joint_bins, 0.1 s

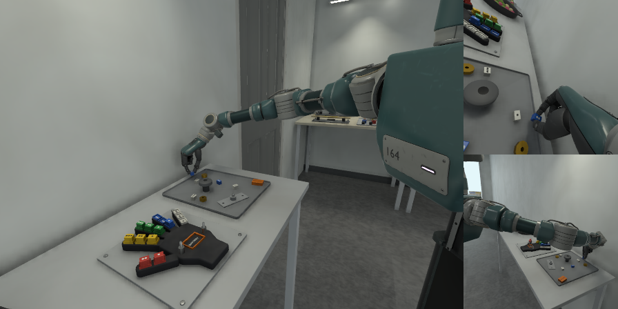R joints 63 70 -76 54 126 -50 -62, 575 -527 48, 7 3 -100, 89 45 7, 2, tips 15 34 124, 16 58 125, 6 44 70, -10 40 62, -21 39 55. Torso joints 722. Base. Camera 385 355 407, 2 -95 -31, -100 -1 -3

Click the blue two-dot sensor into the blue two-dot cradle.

131 130 128 143 120 128 138 0 128 128 128 128 128 128 128 128 127 128 128 127 128 128 128 128 128 128 128
